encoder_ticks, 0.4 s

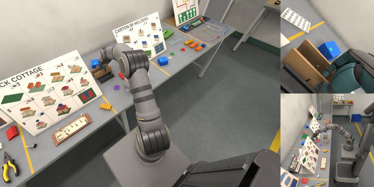R joints 24 46 16 77 -3 22 -14, 643 -99 867, 0 0 -100, 100 1 0, 5, tips 13 26 105, 13 52 106, 5 36 62. Torso joints 506. Base. Head -40 55. Camera -5 112 1467, 44 -37 -82, -64 -77 0
2325,2569,2235,2924,2010,2303,1883,5,13,26,105,13,52,106,5,36,62,506,0,0,2048,1593,2673

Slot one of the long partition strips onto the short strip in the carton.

2325,2569,2235,2924,2010,2303,1883,0,13,35,105,14,43,105,5,36,62,506,0,0,2048,1593,2673
